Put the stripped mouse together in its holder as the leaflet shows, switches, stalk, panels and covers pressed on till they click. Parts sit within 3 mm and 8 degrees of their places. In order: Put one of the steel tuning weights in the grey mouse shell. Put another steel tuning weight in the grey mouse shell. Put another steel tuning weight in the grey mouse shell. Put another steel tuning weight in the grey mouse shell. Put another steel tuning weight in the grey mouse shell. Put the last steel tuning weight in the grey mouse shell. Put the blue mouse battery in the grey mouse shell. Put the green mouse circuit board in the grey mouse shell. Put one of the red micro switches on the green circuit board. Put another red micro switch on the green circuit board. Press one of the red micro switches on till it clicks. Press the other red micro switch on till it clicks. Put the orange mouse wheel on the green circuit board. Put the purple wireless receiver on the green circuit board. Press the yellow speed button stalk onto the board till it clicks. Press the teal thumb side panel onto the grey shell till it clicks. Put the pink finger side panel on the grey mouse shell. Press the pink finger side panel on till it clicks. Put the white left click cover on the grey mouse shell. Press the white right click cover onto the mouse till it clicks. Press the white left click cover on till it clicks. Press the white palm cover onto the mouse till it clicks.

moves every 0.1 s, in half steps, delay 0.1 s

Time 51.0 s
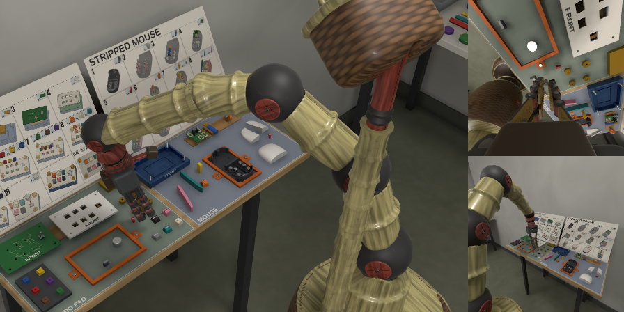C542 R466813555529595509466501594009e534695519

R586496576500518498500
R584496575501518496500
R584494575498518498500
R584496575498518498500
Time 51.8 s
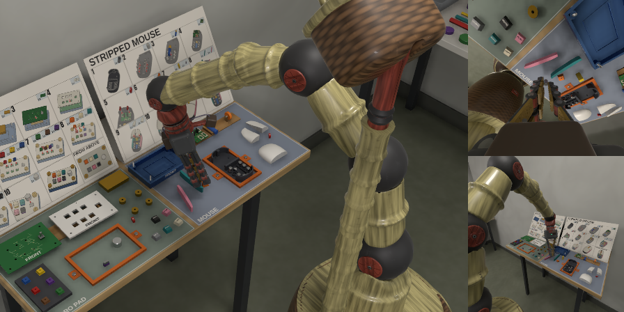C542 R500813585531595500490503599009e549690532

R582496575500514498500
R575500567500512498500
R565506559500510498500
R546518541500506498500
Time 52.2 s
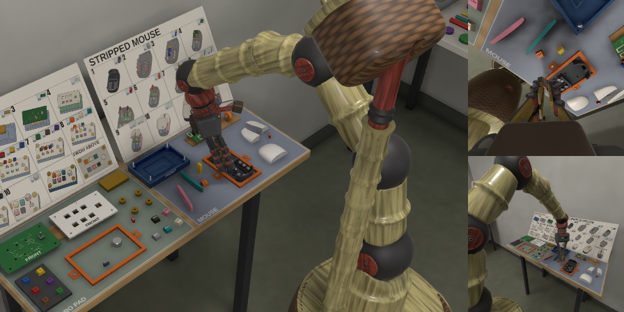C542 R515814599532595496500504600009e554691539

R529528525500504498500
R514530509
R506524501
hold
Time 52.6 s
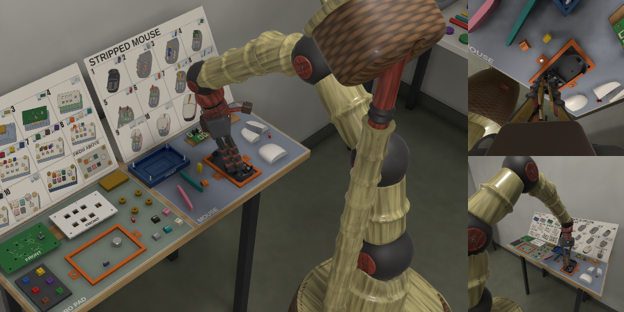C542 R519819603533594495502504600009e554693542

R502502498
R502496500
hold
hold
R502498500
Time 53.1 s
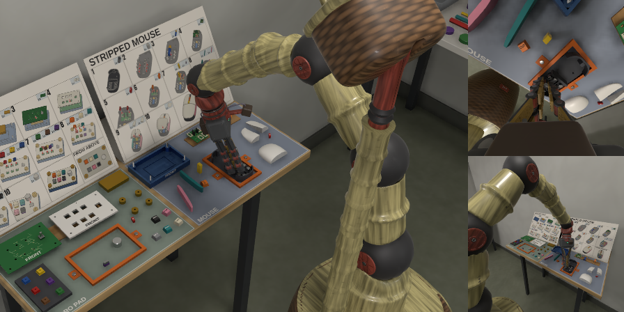C542 R519820603533594496502504600009e554693543

R502500500498500500500
R502502500498502498500
R502502500498502498500
R502502498
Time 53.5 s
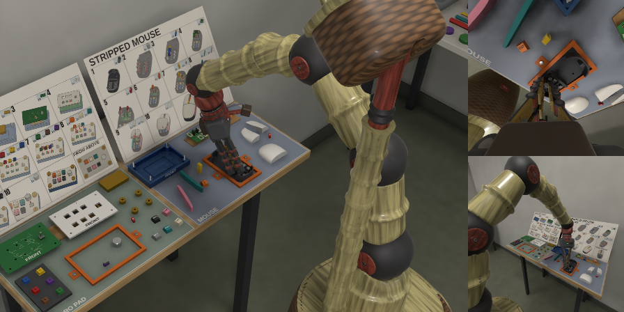C542 R519821603534594494503505600009e553694544

R502502498498500500500
hold
hold
hold
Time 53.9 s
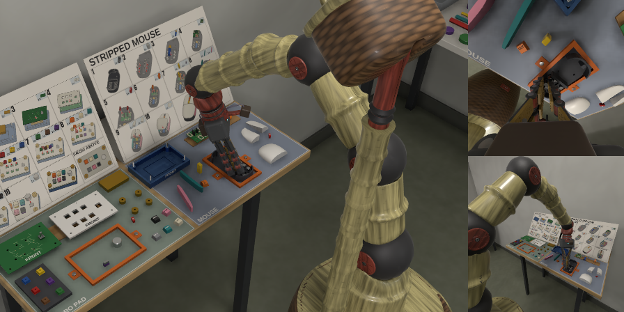C542 R519822603534594494503506600009e552695544

hold
R502496500500500500510
R502498500500500500504
hold
hold
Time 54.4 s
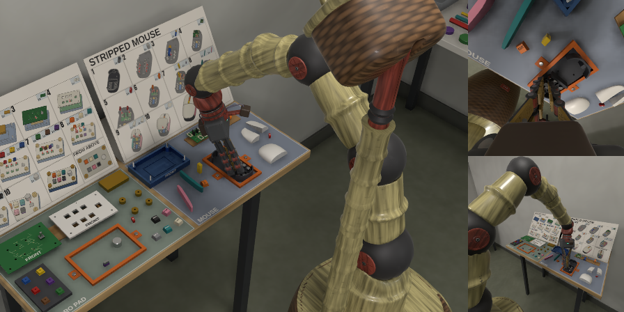C542 R519822603534594493503506600009e552695544

hold
hold
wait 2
R502482498
R502466502500498500540
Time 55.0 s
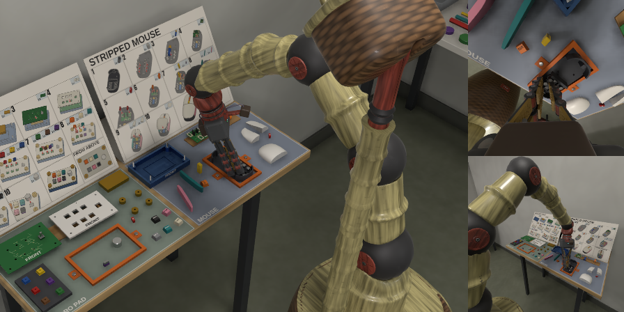C542 R519821603535594493503506600013e552695544

R496452520501490504540
R489450541500480508540
R479460569501468516540
R472476590500458520540
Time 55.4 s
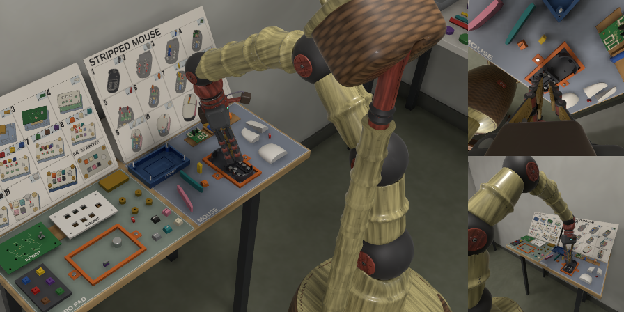C542 R516812610530596498490505599017e555692544

R468492602499450524540
R465498605499446524534
R466498603496446526500
R468498600495450523500
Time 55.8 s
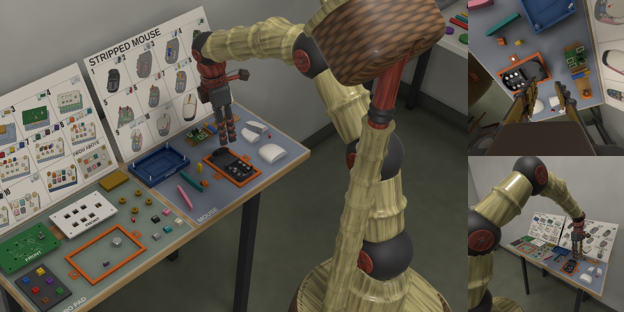C542 R509811631514599504455503589050e555696552

R472504592493456521500
R475510578494464517500
R482524553497474514500
R489532532498484508500
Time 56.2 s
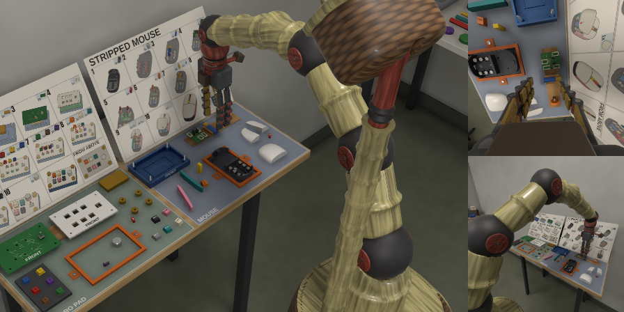C542 R504814647502600501433500575058e554704563

R497530512499492504500
R500522502
R502510498
hold
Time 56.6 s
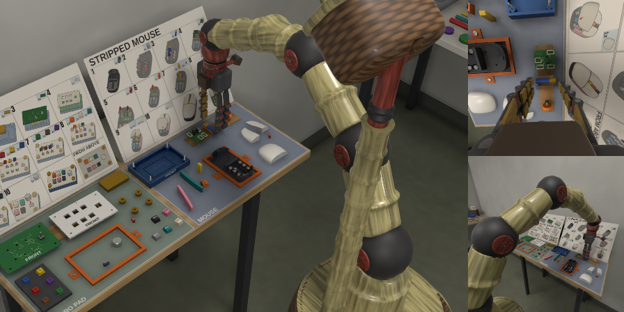C542 R503819649500600500431500572058e553707566

hold
hold
R503504497
R503510497
R503510497502498502500
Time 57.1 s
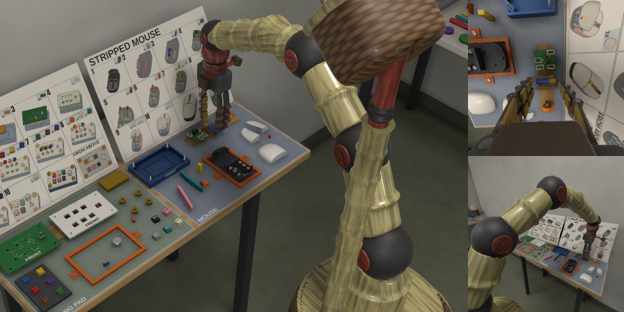C542 R503820649500600501431500572058e553707566

R500506498
R502502498500500500500
hold
hold
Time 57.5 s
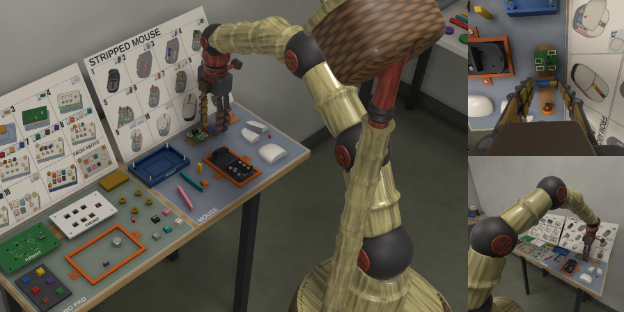C542 R503822649500600501431499572058e553708566

R502496498500500500486
hold
hold
hold
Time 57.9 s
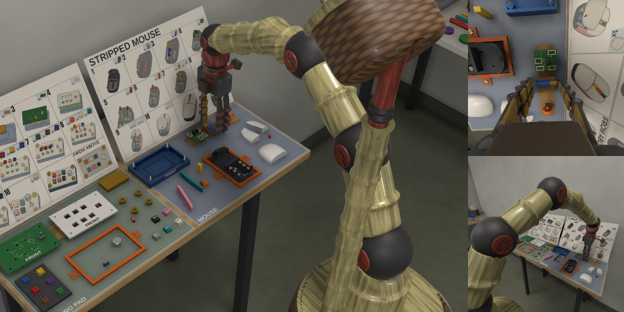C542 R503822649500600501431499572053e553708566

hold
hold
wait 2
R502482498
R503466497
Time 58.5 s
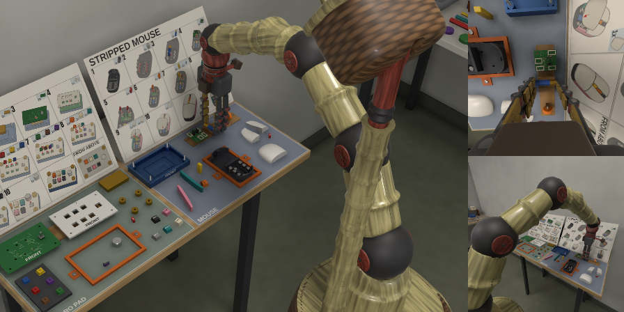C542 R503821649500600501431499572048e553707566

R506446489
R514440472
R528450445
R540472419
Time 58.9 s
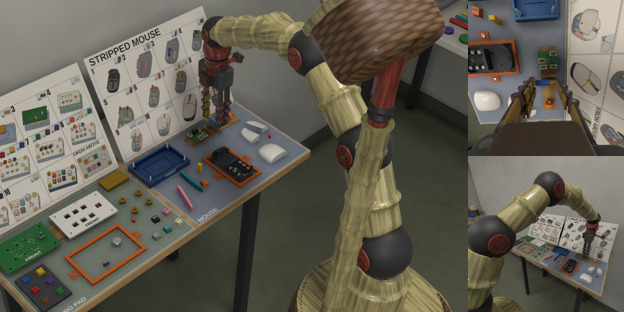C542 R505812645499600501431499572048e557700559

R548490402
R550494400
R550496400
R547498404
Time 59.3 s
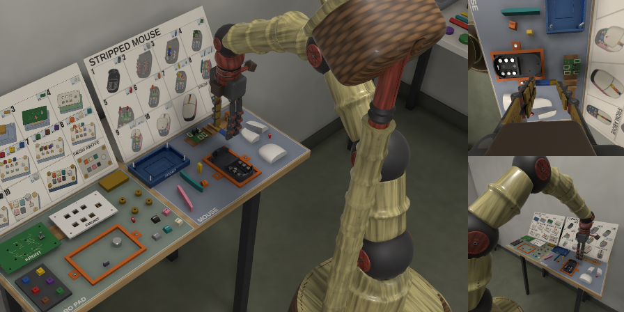C542 R514810626499600502431498572048e565689545

R544504411
R537510424
R528522445
R520528465
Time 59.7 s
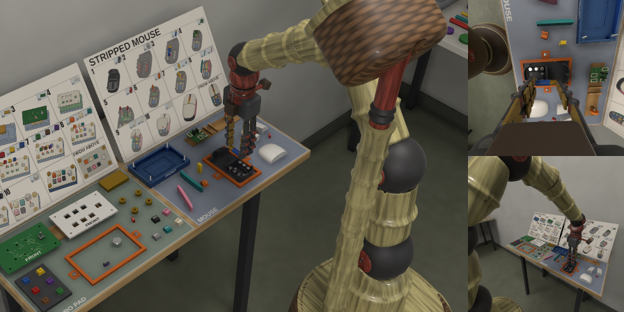C542 R522812609499600502431498572048e570684535

R512528482
R506520493
R502510498
hold
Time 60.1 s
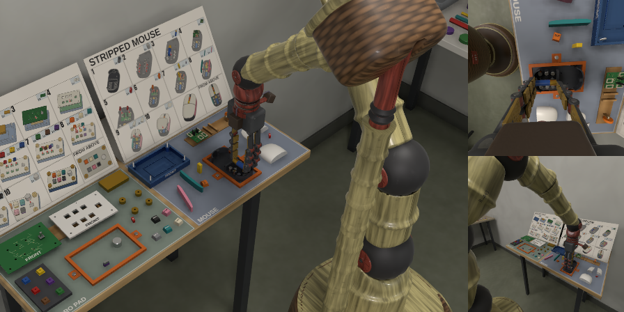C542 R524817606500600501431499572048e570685536

Re496494507
hold
R502496500500500502500
hold
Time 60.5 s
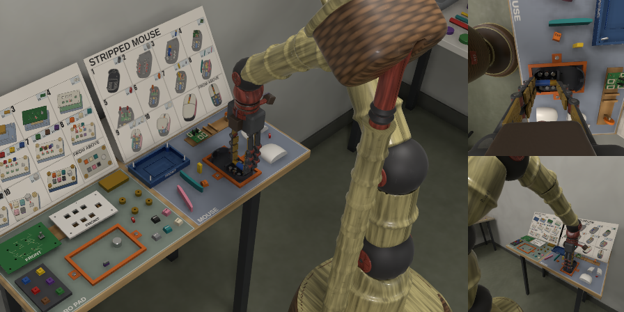C542 R524818606500600501431499572048e570685536

hold
hold
R502500498500498500500
R502504498
R500504498
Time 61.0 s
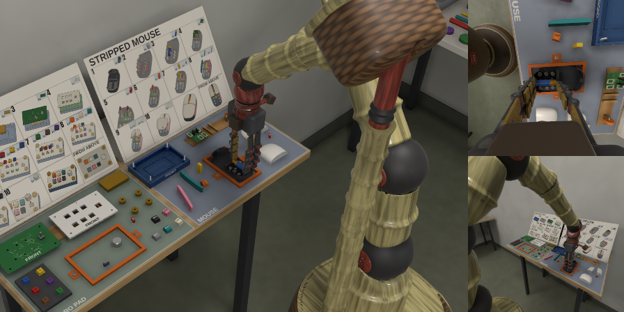C542 R524818606499600501430499571048e570685536

R500502500
R500502500
R502502500
hold
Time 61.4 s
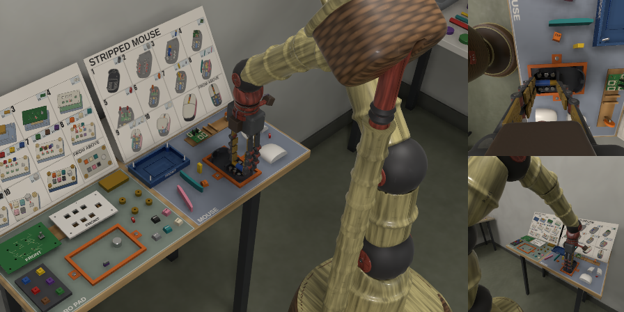C542 R523819606499600501430499571048e569685537

hold
R502498500500500500510
R502498498500500500504
hold
R502498498
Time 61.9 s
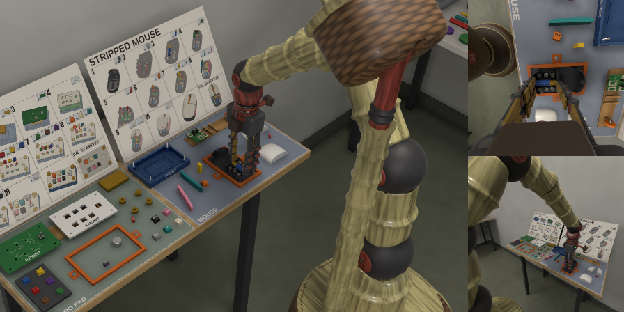C542 R523819606499600501430499571048e569685537

hold
hold
hold
hold
R500482502500506500500
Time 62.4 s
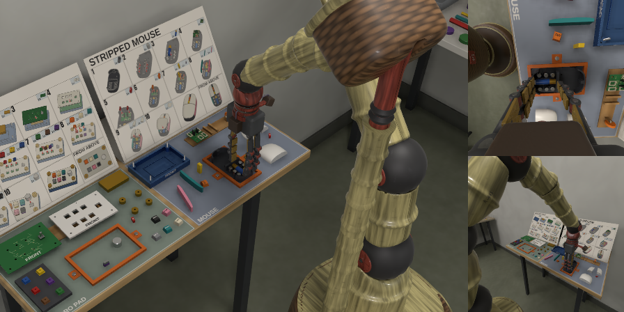C542 R523819606499600501430499571052e569686537

R494470509500516500472
R476464526502536500500
R460472543500556500500
R447482554500572500500
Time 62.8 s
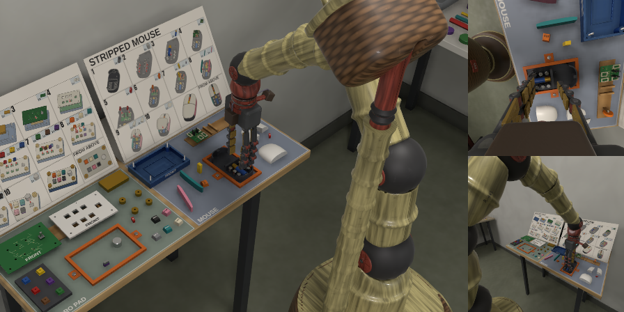C542 R519814611500600501448499586052e567686538

R447492556500578500500
R450498553502580500500
R452496551502580502500
R453496549502580502500
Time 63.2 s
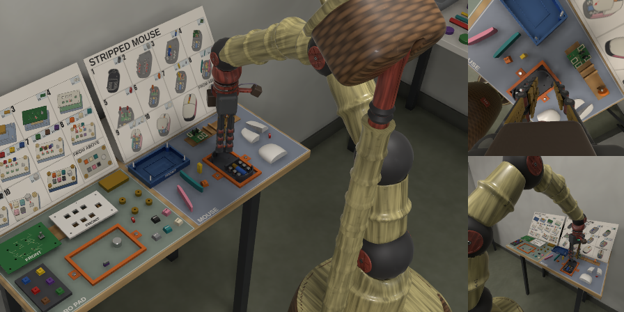C542 R508813622500600500501500600027e560692547

R452496551502580500500
R447496554502580500500
R447500554502576500500
R453502549502564502500
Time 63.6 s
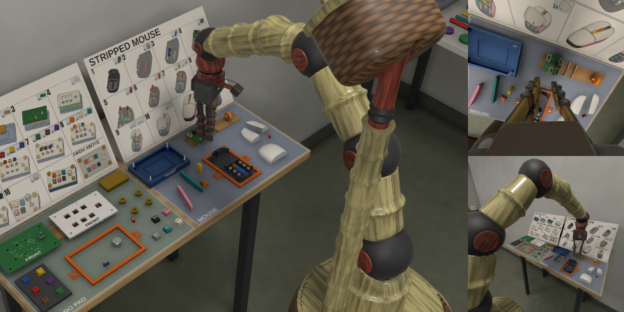C542 R497813633500600500553499585024e553699555

R463506539502548502500
R478510524502528502500
R494514509502512500500
R502510500
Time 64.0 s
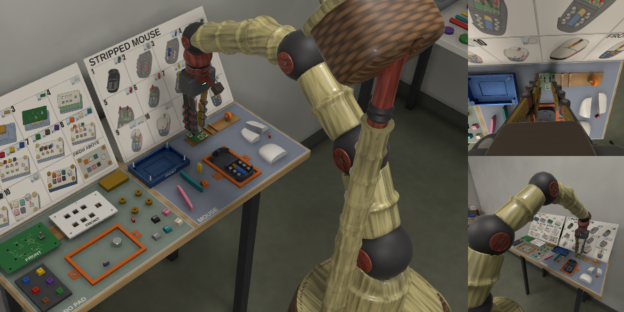C542 R492816639500600501571499570024e549704560

R502502498
hold
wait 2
R504500501500502502500
R505502503
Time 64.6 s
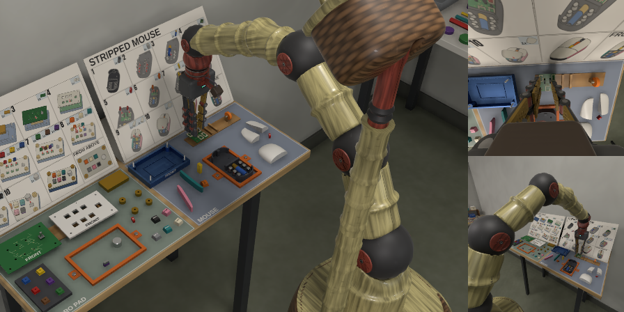C542 R492817639500600501571499570024e549704560

R505508503
R504512501
R502512498
R502506498
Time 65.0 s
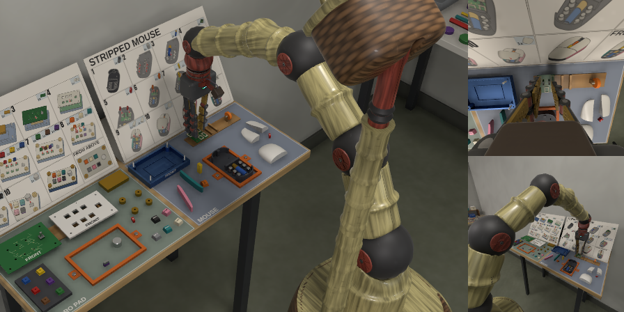C542 R492819639499600501572500569024e549705561

R502500500
hold
R502496500500500500485
hold
hold
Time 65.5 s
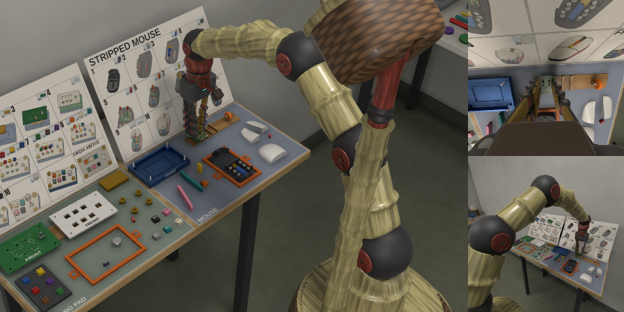C542 R492820639500600501572500569024e548706561

R502498498
hold
hold
hold
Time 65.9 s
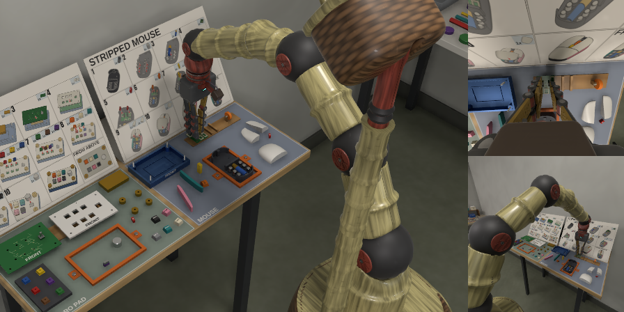C542 R492820639500600501572500569016e548706561

hold
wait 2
R502482498
R505468495
R521458480
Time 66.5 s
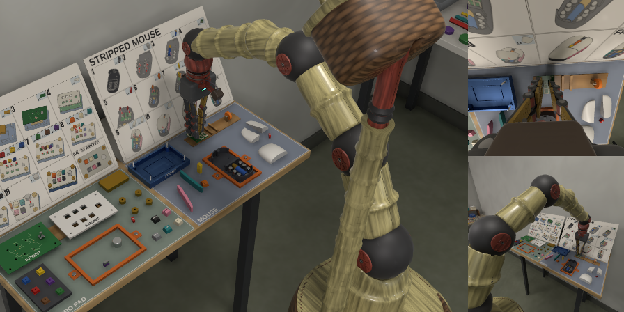C542 R492818639500600501572500569016e549704560

R540464457
R557474437
R565486426
R565496426
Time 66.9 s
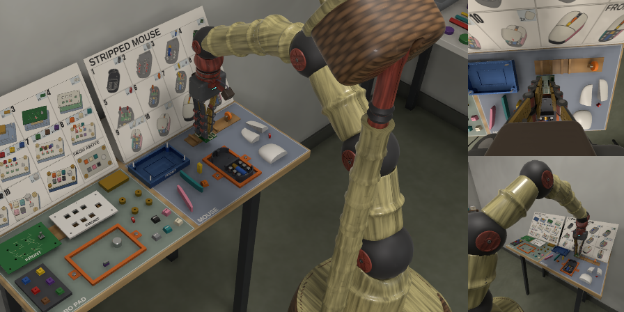C542 R502813628499600502572500569016e557695551

R559498437
R548504449
R537510463
R521516478
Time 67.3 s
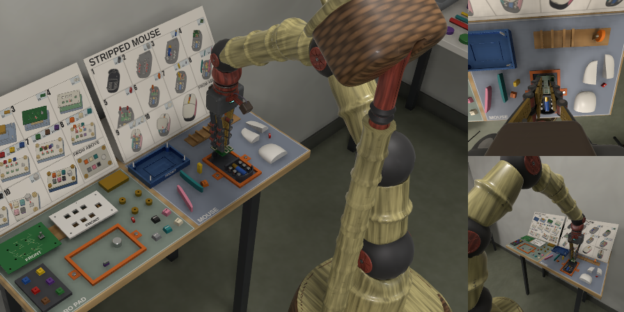C542 R511814617499600501572500569016e563689543

R508514491
R502508498
R502502500
hold
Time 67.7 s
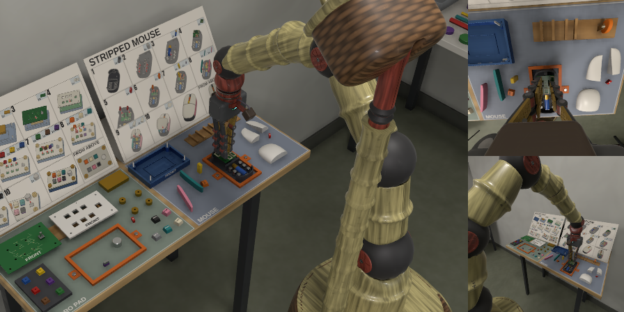C542 R512817616500600501572500569016e563690543

hold
R504498499502502500500
hold
R502500498
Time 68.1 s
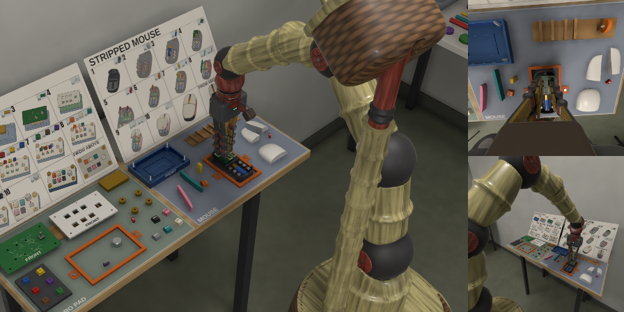C542 R512817616500600502573499569016e563690543

R502502498
R502504498
R502504500
hold
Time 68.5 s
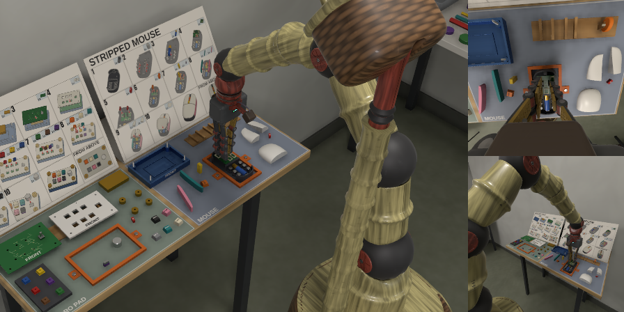C542 R512818616500600502573499569016e563690543

hold
hold
hold
R502506498
R502514498
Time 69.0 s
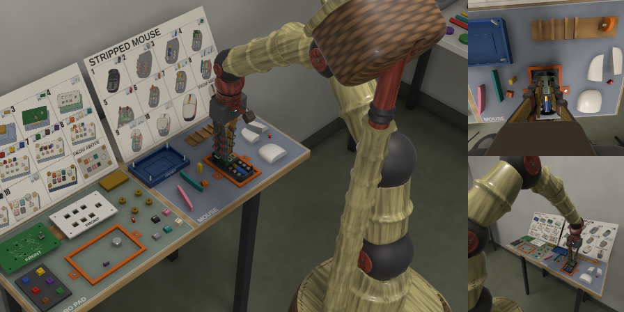C542 R512819616500600502573499569016e562690544

R502516498
R502508500
R502504498
R504502499
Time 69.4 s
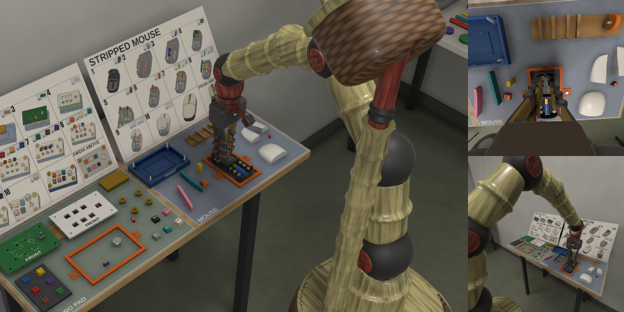C542 R512822616500600502573499569016e562691545

hold
hold
R502498498
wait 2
R502498498498500500510
R502498498498500500504
